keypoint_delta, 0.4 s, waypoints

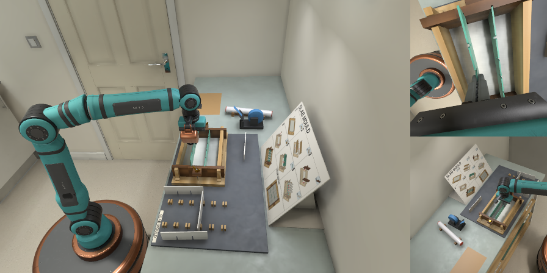R -99 731 868, 0 100 1, 99 0 -10, 2. Camera 845, -4 63 77, 100 7 0

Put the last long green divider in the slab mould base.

R500533502505499499496499500
